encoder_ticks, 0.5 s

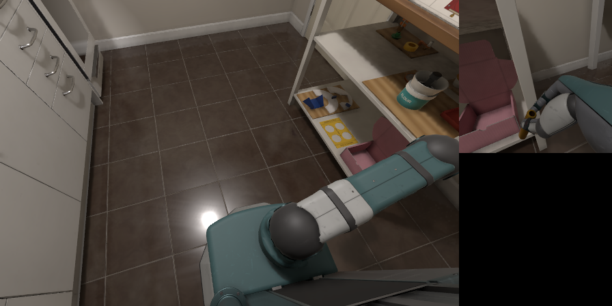R joints 77 70 115 -67 63, 215 -518 312, 65 -44 -62, -54 -84 3, 5, tips 18 31 125, 16 59 126, 6 44 64. Torso joints 220. Base. Head -12 58. Camera 7 159 1157, 51 -10 -85, -20 -98 0
2926,2848,3359,1282,2768,5,18,31,125,16,59,126,6,44,64,220,0,0,2048,1917,2713

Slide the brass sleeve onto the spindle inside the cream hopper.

2926,2857,3354,1279,2768,0,18,38,123,17,53,123,6,44,65,267,0,0,2048,1918,2713
